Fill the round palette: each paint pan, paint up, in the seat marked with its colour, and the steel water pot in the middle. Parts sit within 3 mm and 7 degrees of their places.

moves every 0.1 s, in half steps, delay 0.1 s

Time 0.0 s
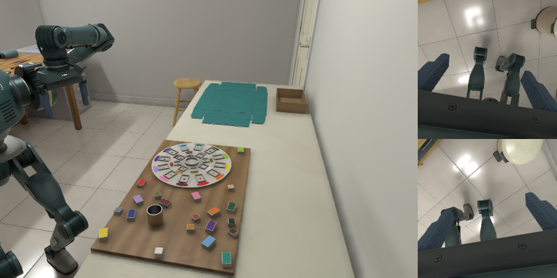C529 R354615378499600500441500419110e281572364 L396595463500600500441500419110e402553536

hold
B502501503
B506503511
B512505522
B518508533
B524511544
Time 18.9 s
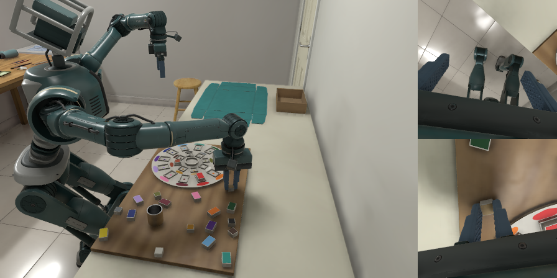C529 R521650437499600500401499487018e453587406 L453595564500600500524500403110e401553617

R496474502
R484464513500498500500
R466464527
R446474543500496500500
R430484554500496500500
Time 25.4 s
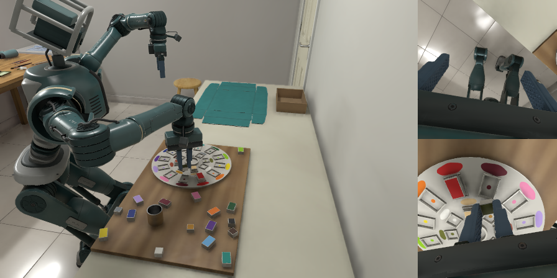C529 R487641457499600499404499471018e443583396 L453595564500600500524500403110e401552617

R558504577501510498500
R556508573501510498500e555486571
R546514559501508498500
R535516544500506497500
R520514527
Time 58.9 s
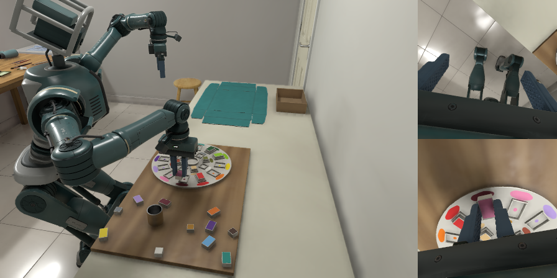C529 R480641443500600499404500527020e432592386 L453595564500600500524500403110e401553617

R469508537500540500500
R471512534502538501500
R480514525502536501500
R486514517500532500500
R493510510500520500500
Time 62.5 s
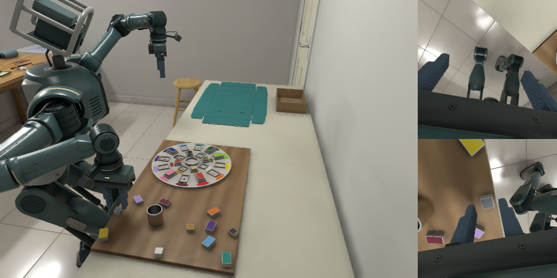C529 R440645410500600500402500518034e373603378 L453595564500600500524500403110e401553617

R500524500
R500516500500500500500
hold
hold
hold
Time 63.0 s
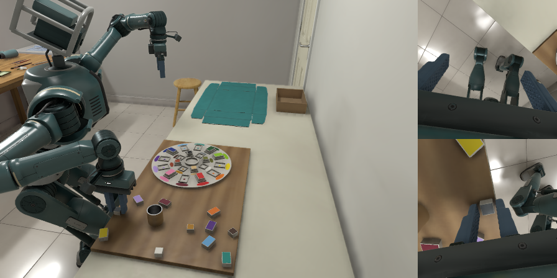C529 R439649410499600500402499518026e372602378 L453595564500600500524500403110e401553617

R500500500500500500488
hold
hold
hold
R500494500
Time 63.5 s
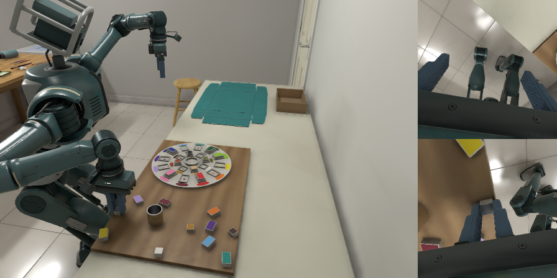C529 R439649410499600500402499518018e372602378 L453595564500600500524500403110e401553617

R500480500
R509468511500502500500
R525464530500504500500
R543468554500508500500
R558480575500512500500
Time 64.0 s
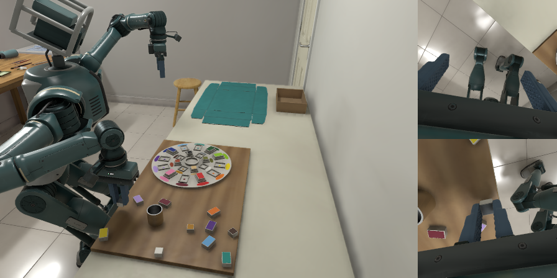C529 R444642415500600499402500521018e382601376 L453595564500600500524500403110e401553617

R567490589500514500500
R571496591500514500500
R571498591500514500500
R569500590501514498500
R569502590501514498500e622484546
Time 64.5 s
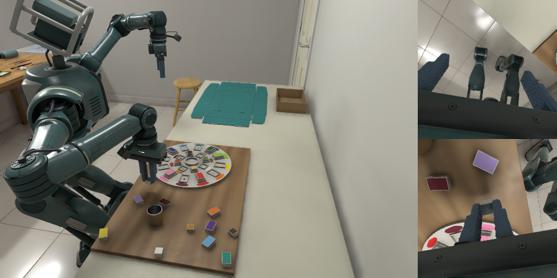C529 R462641439499600499406499533018e417596379 L453595564500600500524500403110e401553617

R571500591501514498500e614480553
R572500589500514500500
R572500589500514500500
R569500590500514497500
R571500591500514497500
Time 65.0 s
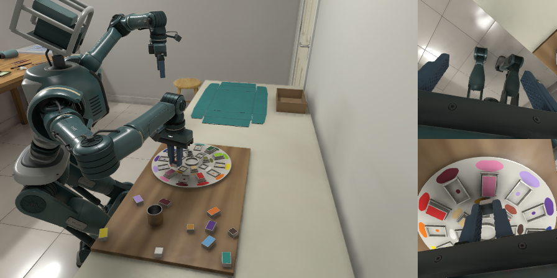C529 R478641460499600499410499544018e441592392 L453595564500600500524500403110e401553617

R568502587501514498500
R563502581501512498500
R554506570501510498500
R540510550500508500500
R524514529
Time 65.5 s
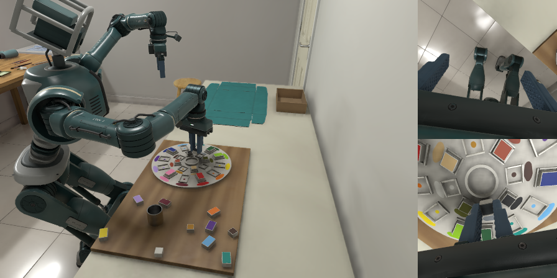C529 R494643482499600499416499554018e460592415 L453595564500600500524500403110e401553617

R510514510501502498500
R502512501
hold
R500502500
hold
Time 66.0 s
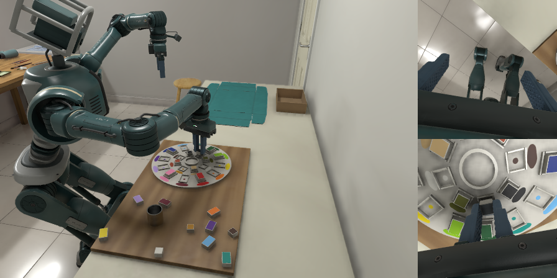C529 R495645483500600500416500555018e461593416 L453595564500600500524500403110e401553617

hold
R500506500
R500510500e500498500
R500514500e500500500
R500512500500500500510
R500510500500500500508
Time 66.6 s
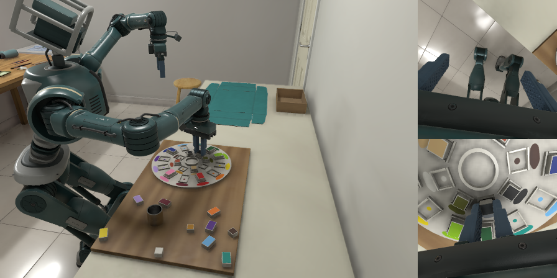C529 R495647483500600500416500555022e461593416 L453595564500600500524500403110e401553617

hold
hold
R500498500
R500486500
R501472496500498500508
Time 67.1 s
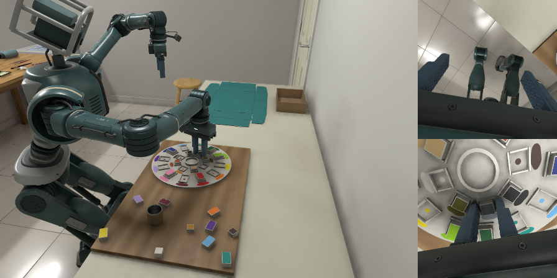C529 R495648483500600500416500555026e461593416 L453595564500600500524500403110e401552617

R499474477500496500500
R497484449500492500500
R496494419500486500500
R495496399500480500500
R494500391499478502500
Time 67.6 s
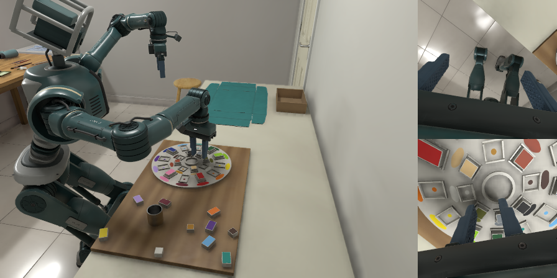C529 R495643471500600500412500548034e456592409 L453595564500600500524500403110e401552617

R495500389499478502500
R495500389500480500500
R494500391500480500500
R495500389500478500500
R496500390500478500500
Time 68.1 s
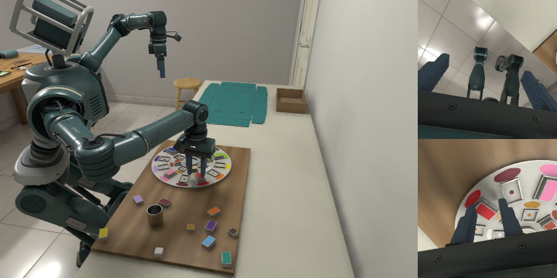C529 R494643439500600500404500528034e438594390 L453595564500600500524500403110e401552617

R495500389500480500500
R495500389499480502500
R495500389497478500500
R495502392498478499500
R493506395500480500500
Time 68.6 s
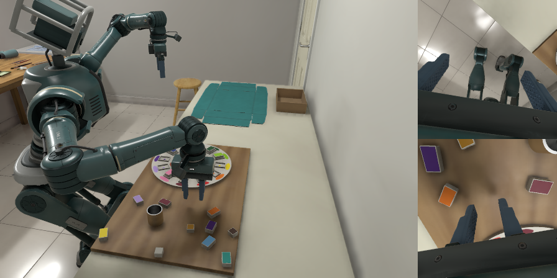C529 R493643411500600500400500510034e424595382 L453595564500600500524500403110e401552617

R495508406500482500500
R497510427500486500500
R498510450498490499500
R498506474
hold
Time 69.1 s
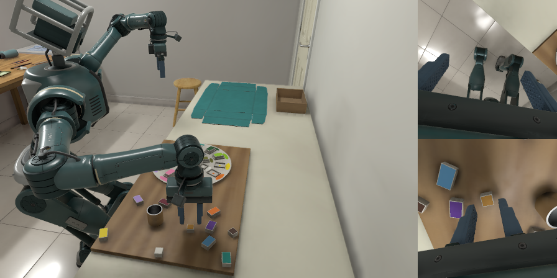C529 R492645394500600500400500499034e419596380 L453595564500600500524500403110e401552617

R500500500500500500500
hold
R502502501
R502512501
R500522500500500500492
R500524500
R498516499
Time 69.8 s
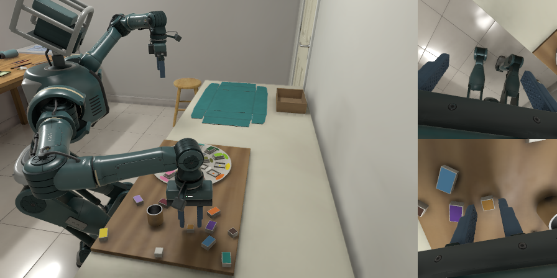C529 R492648394500600500400500499029e418596380 L453595564500600500524500403110e401552617

R499508502
hold
hold
R500500500500500500488
hold
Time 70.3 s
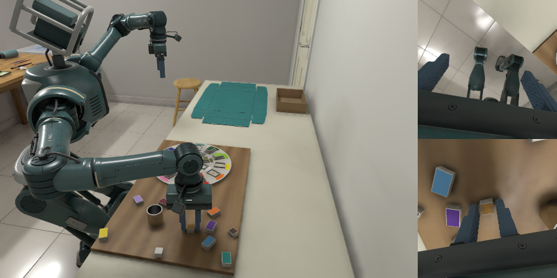C529 R492650394500600500400500499026e418596379 L453595564500600500524500403110e401552617

hold
hold
R500496500
R500482500
R499464504
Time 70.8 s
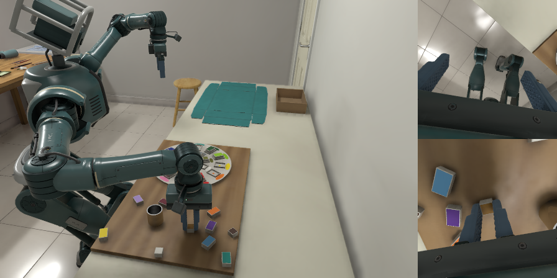C529 R492649394500600500400500499018e418596379 L453595564500600500524500403110e401552617

R497452525500506500500
R493452551500512500500
R489464582499520502500
R486480603500526500500
R484492613502528501500e528492512 Le501500498
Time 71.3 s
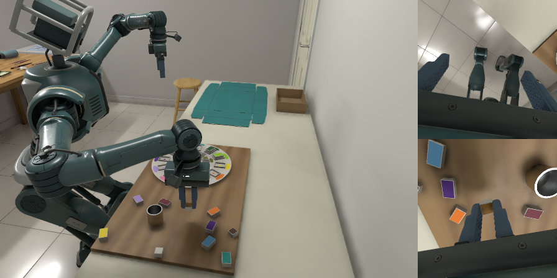C529 R490638409500600499401500512018e421595381 L453595564500600500524500403110e401552617

R483498615502528501500e533490516
R483498615502528501500e541490519
R483502615500530500500e547494523
R484504613500530500500e553494530
R484508613500530500500e556492535
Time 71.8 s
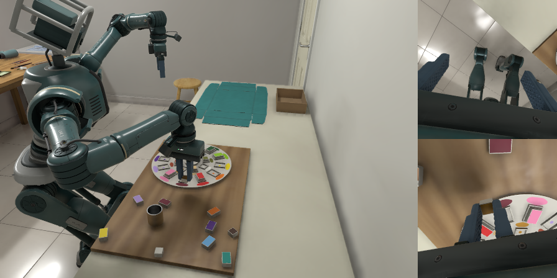C529 R485638439500600499407500537018e433593386 L453595564500600500524500403110e401552617

R484514606502528501500e557492540
R486522597502524501500
R489528575500520500500
R492528553500514500500
R496518527
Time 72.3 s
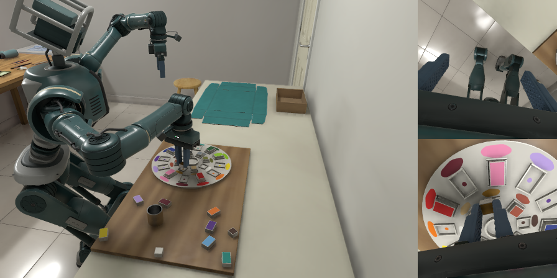C529 R482644461499600499416500554018e445593396 L453595564500600500524500403110e401552617

hold
hold
hold
hold
R501504498
R503510500
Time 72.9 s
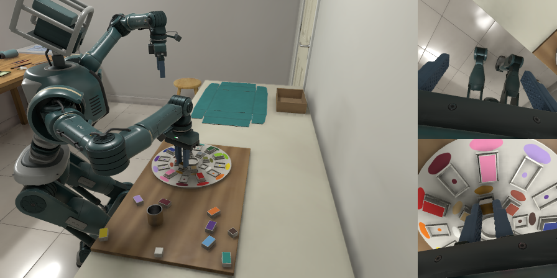C529 R481645462499600499416500554018e445593396 L453595564500600500524500403110e401552617

R503514500
R500514500500500500510
R500510500500500500508
hold
hold
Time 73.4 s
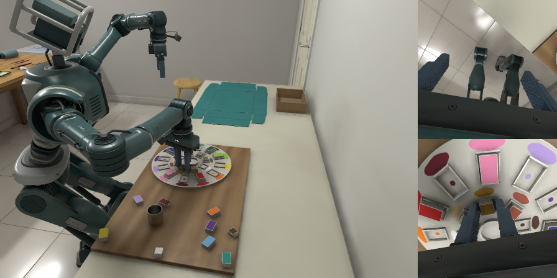C529 R482648462499600499416500555026e446594396 L453595564500600500524500403110e401552617

R500496500
R500484500
R502472497501502498508
R511476478501504498500
R523486453500506500500
R537494426499508502500
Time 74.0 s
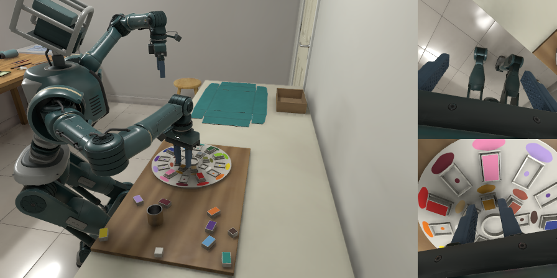C529 R483644460500600500417500556034e445593395 L453595564500600500524500403110e401552617

R547498408500510500500
R554500399500512500500
R555500397500514500500
R555500397498514499500
R553500396498512499500e486494492
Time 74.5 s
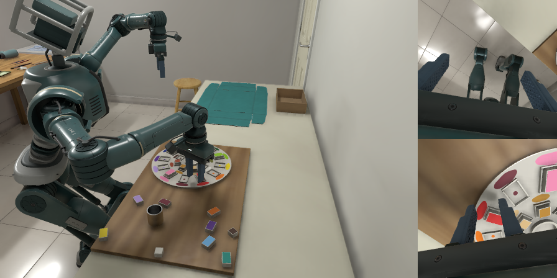C529 R496643435499600500423499564034e437594389 L453595564500600500524500403110e401552617

R552500397498512499500
R553500396498512499500
R554502399498512499500
R554502399500512500500
R551504406498512499500
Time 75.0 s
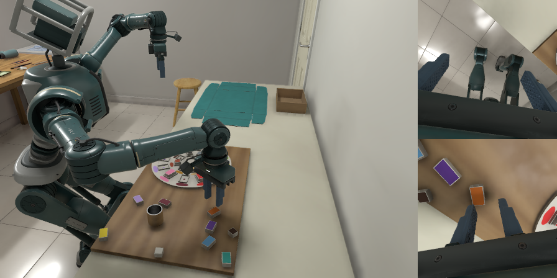C529 R510643408499600500431500572034e439594390 L453595564500600500524500403110e401553617

R546508413498512499500
R537510433498508499500
R527510455498506499500
R515506479
hold
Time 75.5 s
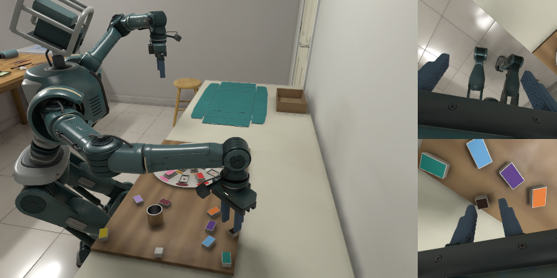C529 R520645390499600500437500578034e446594396 L453595564500600500524500403110e401553617

hold
R500500500
R500502500
R500512500
R500522500500500500492
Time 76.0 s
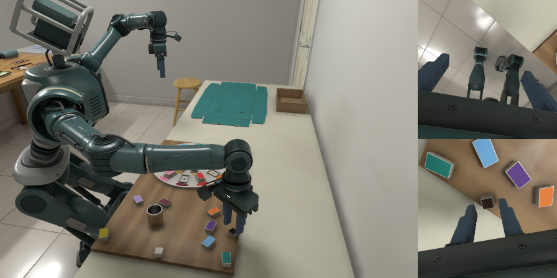C529 R520646390499600499437500578034e445594396 L453595564500600500524500403110e401553617

R500524500
R502516501
R500508500
hold
R500500500
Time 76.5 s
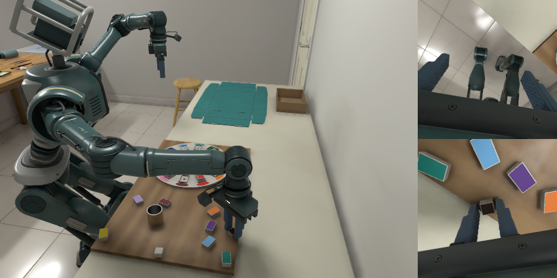C529 R520650390499600499437500578026e445596396 L453595564500600500524500403110e401553617

R502500501501500498488
hold
R500500500500500500500
hold
R500496500
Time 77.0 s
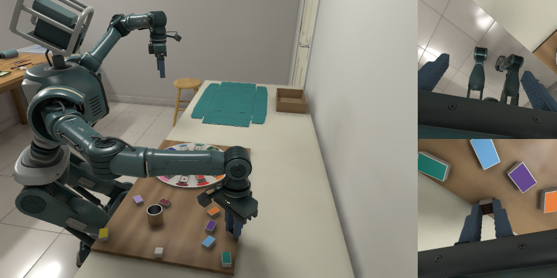C529 R520650390500600499437500578018e445596396 L453595564500600500524500403110e401553617

R500484500
R498468503
R489458522500498500500
R479458544500496500500
R468470570500492500500
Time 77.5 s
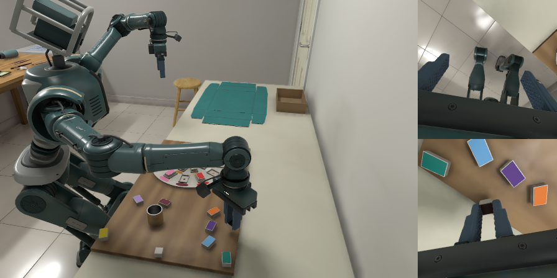C529 R518642395500600499436501577018e443593394 L453595564500600500524500403110e401553617

R460482589502492501500
R456494598502490501500e474494482
R454498600502490501500
R453500602502490501500
R454500600500490503500
